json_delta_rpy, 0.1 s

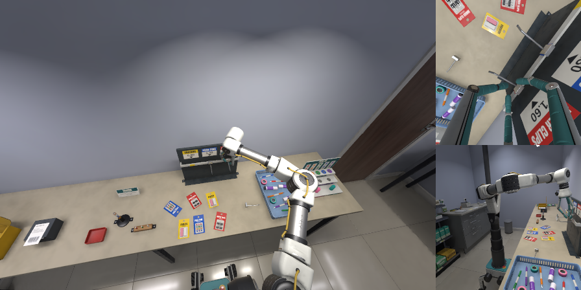R 692 -194 265, 18 0 -98, 98 7 18, 27, tips 0 -7 200, 24 14 200, -23 13 200. Base. Camera 68 -19 1101, 68 -11 -72, -15 -99 0

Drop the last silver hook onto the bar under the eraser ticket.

{"arm": {"position": {"x": -23.6, "y": -5.8, "z": -7.6}, "rotation": {"roll": 0.0, "pitch": 0.6, "yaw": 7.0}, "grip": 0.15}}
